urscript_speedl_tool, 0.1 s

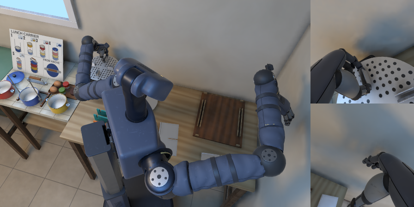R 511 846 576, 0 100 0, 93 0 -36, 96, tips 15 -12 123, 21 106 124, 4 106 125, -13 107 122, -28 104 102. L -313 1091 1175, 8 99 -9, -25 -6 -97, 18, tips 15 -23 124, 16 -66 125, 6 -45 62, -10 -43 56, -22 -42 51. Base. Camera 1325, 1 80 60, 100 -1 0

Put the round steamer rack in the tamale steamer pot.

speedl(in_tool([0.000, 0.000, 0.000, 0.00, 0.00, 0.00]), a=5) # right
rq_move(0) # right
set_thumb([0.000, 0.000, 0.000]) # right
set_index([0.000, 0.000, 0.000]) # right
set_middle([0.000, 0.000, 0.000]) # right
set_ring([0.000, 0.000, 0.000]) # right
set_little([0.000, 0.000, 0.000]) # right
speedl(in_tool([-0.004, -0.005, 0.075, 0.06, -0.01, 0.09]), a=5) # left
rq_move(247) # left
set_thumb([0.000, 0.000, 0.000]) # left
set_index([0.000, 0.000, 0.000]) # left
set_middle([0.000, 0.000, 0.000]) # left
set_ring([0.000, 0.000, 0.000]) # left
set_little([0.000, 0.000, 0.000]) # left
set_base([0.000, 0.000, 0.00])
